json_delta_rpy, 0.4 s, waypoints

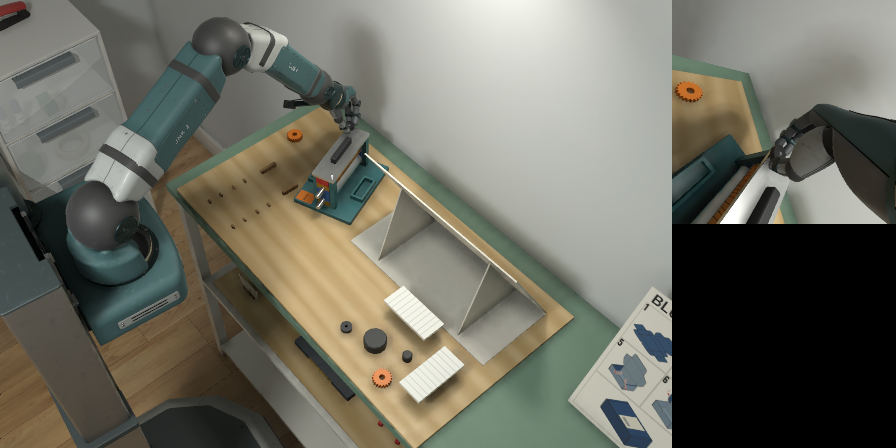R 694 223 141, 13 -18 -98, 82 58 0, 16, tips 14 31 124, 21 63 125, 4 61 125. Base. Camera -62 -895 1467, 33 52 -78, 83 -56 -2

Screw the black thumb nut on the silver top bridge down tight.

{"arm": {"position": {"x": 1.1, "y": 1.7, "z": 0.0}, "rotation": {"roll": 4.7, "pitch": 3.6, "yaw": -7.6}, "grip": 0.01, "thumb": {"thumb_x": 4.3, "thumb_y": 31.7, "thumb_z": -13.7}, "index": {"index_x": -1.1, "index_y": -20.6, "index_z": -7.9}, "middle": {"middle_x": 0.1, "middle_y": -9.1, "middle_z": -4.3}}}
